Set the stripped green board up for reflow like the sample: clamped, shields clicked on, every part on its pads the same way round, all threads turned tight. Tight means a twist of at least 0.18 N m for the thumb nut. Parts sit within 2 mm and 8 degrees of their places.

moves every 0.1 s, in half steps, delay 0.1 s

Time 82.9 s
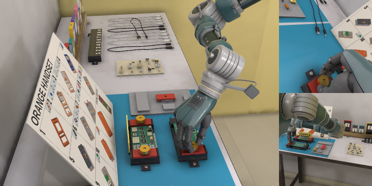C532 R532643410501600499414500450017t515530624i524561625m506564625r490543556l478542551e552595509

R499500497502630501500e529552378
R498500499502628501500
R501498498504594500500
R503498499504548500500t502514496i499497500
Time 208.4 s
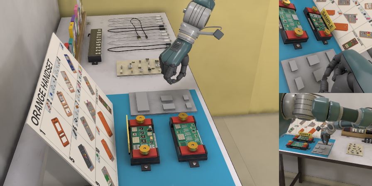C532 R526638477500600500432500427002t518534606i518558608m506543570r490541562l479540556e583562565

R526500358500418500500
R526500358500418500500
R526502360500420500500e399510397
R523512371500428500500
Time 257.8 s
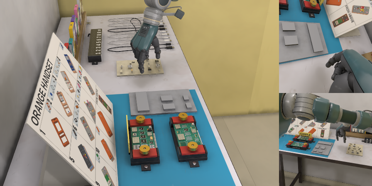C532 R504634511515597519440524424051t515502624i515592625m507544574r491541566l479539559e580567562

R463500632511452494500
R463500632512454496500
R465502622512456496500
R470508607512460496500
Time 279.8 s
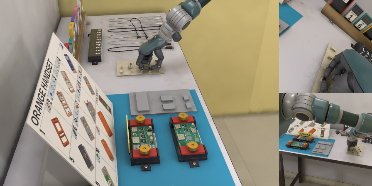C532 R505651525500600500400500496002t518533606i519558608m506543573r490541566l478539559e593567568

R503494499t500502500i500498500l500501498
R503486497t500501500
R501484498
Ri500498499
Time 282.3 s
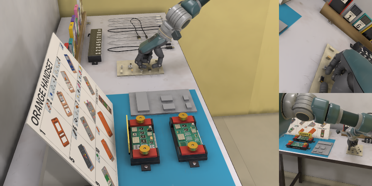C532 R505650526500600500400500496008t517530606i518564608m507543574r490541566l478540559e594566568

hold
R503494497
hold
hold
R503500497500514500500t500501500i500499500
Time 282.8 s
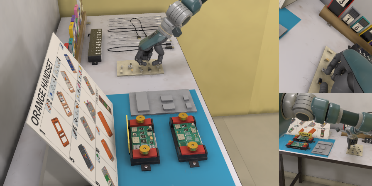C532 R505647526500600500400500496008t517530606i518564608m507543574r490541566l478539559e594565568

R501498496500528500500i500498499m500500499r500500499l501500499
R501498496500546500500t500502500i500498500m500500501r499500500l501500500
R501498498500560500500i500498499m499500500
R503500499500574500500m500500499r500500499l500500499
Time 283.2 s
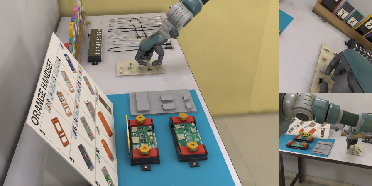C532 R505647525500600500401500513007t518531606i518562607m507543573r490540565l479539559e593568568

R503500497500580500500i500499500m500501500r500500501l500500501e464540473
R503498497500584500500i500499500m500500499r500500499l500500499
R501498498502584501500t500501500i500499501m500500501r500500501l500500501
R503500499501584498500i500499500r500500499l500500499
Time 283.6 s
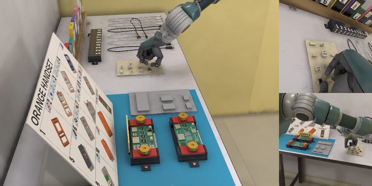C532 R506647525499600499422500562005t517532606i518561607m506543573r490540566l479539559e587575562

R503498497501584498500r500500501l500500501
R503498497501576498500
R501498496501566498500e461528458
R501500498500550500500
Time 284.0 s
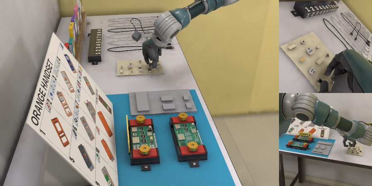C532 R506647525500600500467500595004t517533606i518561608m506543574r490540566l478539560e578585553

R503500499500536500500
R503500499500518500500
R503498499
hold
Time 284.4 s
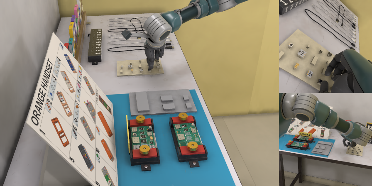C532 R506647525500600500494500600004t517533606i518561608m506543574r490540566l478539560e574588548

hold
hold
R503508497500502500500
R503518497500504500500
R503522497
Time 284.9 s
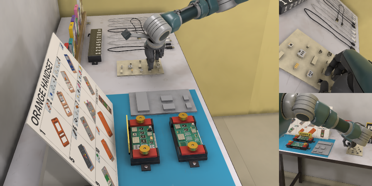C532 R506648525500600500495500600004t517533606i518561608m506543574r490540566l478539560e574588548

R501516496
R501508498
hold
R503498499
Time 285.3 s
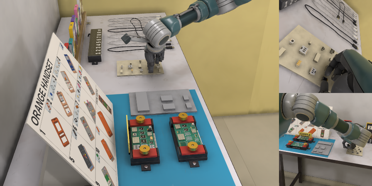C532 R506651525500600500496500600004t517533606i518561608m506543574r490540566l478539560e574590547

hold
R503498499
hold
R503498499
R503496499
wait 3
R501500498
hold
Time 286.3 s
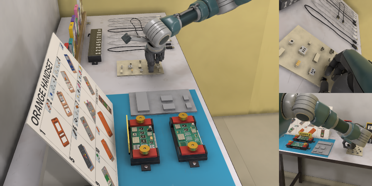C532 R506651525500600500496500600004t517533606i518561608m506543574r490540566l478539560e574590547

hold
R503500499
R503500499500502500500
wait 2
Rt500504500i501495500
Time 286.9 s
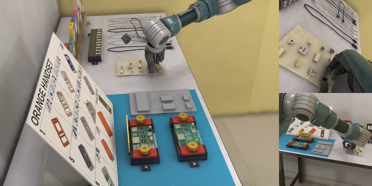C532 R506651525500600500496500600004t517533606i518561608m506543574r490540566l478539560e574590547

hold
Ri500495500
Rt500502500i500495500
Ri500495500
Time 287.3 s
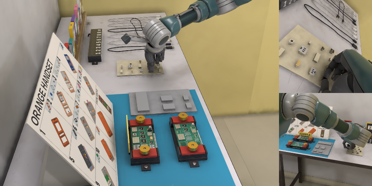C532 R506651525500600500496500600000t518537606i519555608m506543574r490540566l478539560e574590547

Rt500498499i500499499
Rt500499499m500500499r500500498l501500498
Rt500502499i500498499m500500498r500500497
Rm500500497l501500498
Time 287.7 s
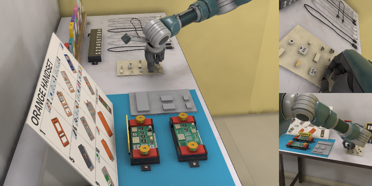C532 R506651525500600500496500600000t517536606i519554607m506543573r490540565l479539559e574590547

Rr500500498l500501498
R503494499
R503488499
R501484498
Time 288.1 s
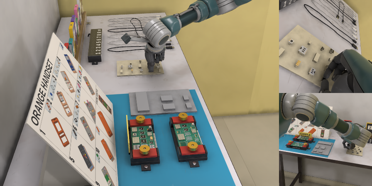C532 R506651525500600500496500600000t517536607i519554608m507543571r490540563l479540557e574590547

hold
hold
hold
R503476499
R505452493500494500500
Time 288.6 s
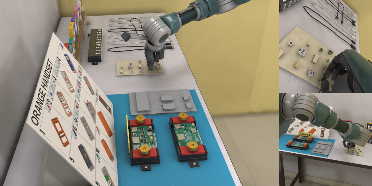C532 R506649525500600500496500600000t517536607i519554608m507543571r490540563l479540557e574589547

R511440472502472501500
R520450444502446501500e508472523
R527468420502424501500e514474525
R530486409500412500500e516480524
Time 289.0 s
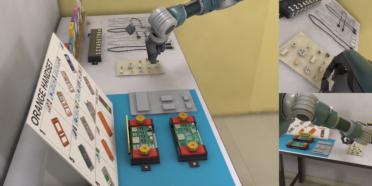C532 R508640520500600501478499598000t517536607i519554609m507543571r490540563l479540557e575585550

R530498404500408500500i501497498m500500499e518486520
R530500404500408500500
R531500405500406500500
R531500405500406500500
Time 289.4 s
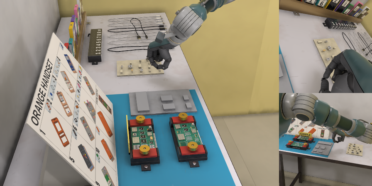C532 R513638501499600501425499567000t517536607i519553608m507543570r490540563l479540557e578582554

R531498405500406500500
R530498404500406500500e501484509
R530500404500406500500e495482507
R530500404498408499500e489486500
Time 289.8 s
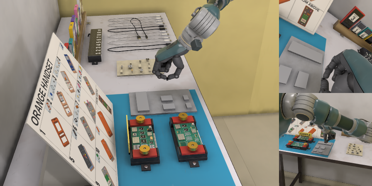C532 R520638483500600501400500507000t517536607i519553608m507543570r490540563l479540557e579580556

R530500402498408499500e481492493
R530498404498406499500e471490486
R530498404500406500500e458486477
R530498404498406499500
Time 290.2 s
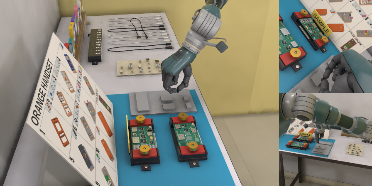C532 R526638464500600501416500445000t517536607i519553608m507543570r490540563l479540557e575578554

R528500403498408499500
R527502405498408499500
R527512412500414500500
R524526423500426500500
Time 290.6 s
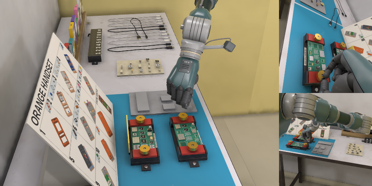C532 R532639445500600500467500406000t517536607i519553608m507543570r490540563l479540557e563576545

R516540450500454500500
R507542477500478500500
R504530495
hold
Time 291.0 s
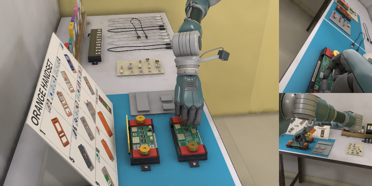C532 R535645434500600500502500400000t517536607i519553608m507543570r490540563l479540557e555578534

hold
hold
R501510496500502500500
R501520496500504500500
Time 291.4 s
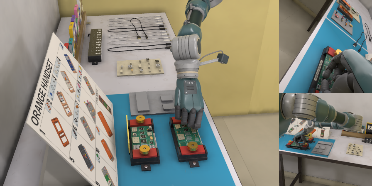C532 R535647434500600500503500400000t517536607i519553608m507543570r490540563l479540557e555579534

hold
R501506498
Rt501502499i500499500
hold
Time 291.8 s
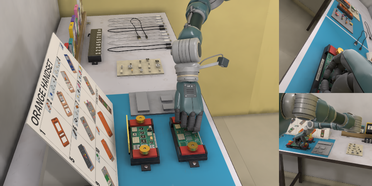C532 R535649434500600500501500400000t517536607i519553608m507543570r490540563l479540557e556581533

hold
hold
R502504501
R501504503
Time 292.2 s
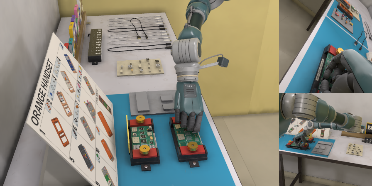C532 R535649434500600500501500400000t517535607i519553608m507543570r490540563l479540557e556581533

hold
hold
hold
R499504502502502501500
hold
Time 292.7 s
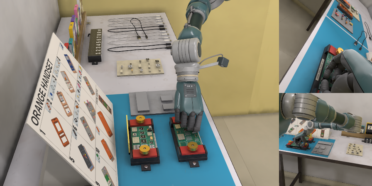C532 R535649434500600499501499400000t518535607i519553608m507543570r490540563l479540557e556581534

hold
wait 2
R497504501
hold
hold
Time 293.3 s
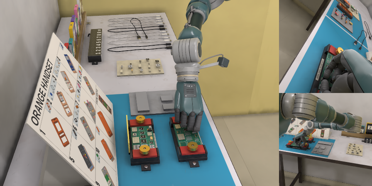C532 R535649434500600500500500400000t518535607i519553608m507543570r490540563l479540557e556581534

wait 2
R499506502
hold
R497506501
hold
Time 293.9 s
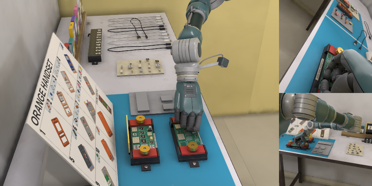C532 R534649434500600500500500400000t518535607i519553607m507543570r490540563l479540557e556581533

hold
hold
Rt500502499
Rt500501500i500499500
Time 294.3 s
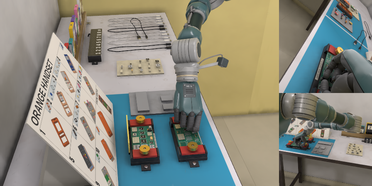C532 R534649434500600500500500400000t518535607i519553607m507543570r490540563l479540557e556581533

Rt500499500i500501500
Rt500498500i500502500
hold
R502506501
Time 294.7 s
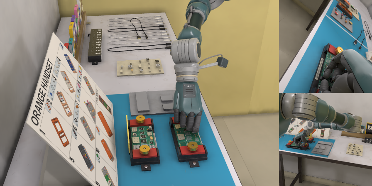C532 R534650434500600500500500400000t518535606i520553607m507543570r490540563l479540557e556581533

R502502501
R502496501500498500500t499497502i499502502
R502488501
R503484499
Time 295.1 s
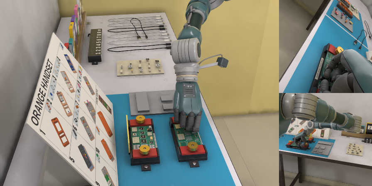C532 R534649434500600500500500400000t518535606i519555607m507543570r490540563l479540557e556581533

R503484499t500498501i500500499
Rt500500499i500500499
R501496498t500503499i500502499m500500502r500500502l500500501
Ri500503500l500500502
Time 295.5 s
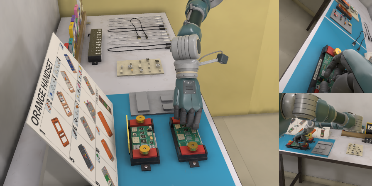C532 R534647434500600500501500400003t518532607i519555607m507543570r490540563l479540557e555580534

Rt500503500m500500502r500500502l500499502
R503500497500502500500t500499500i499504501m500500502r500500502l500500501
R505502498500510500500m500500502l501500501e500498504
R507504499500518500500l501500501
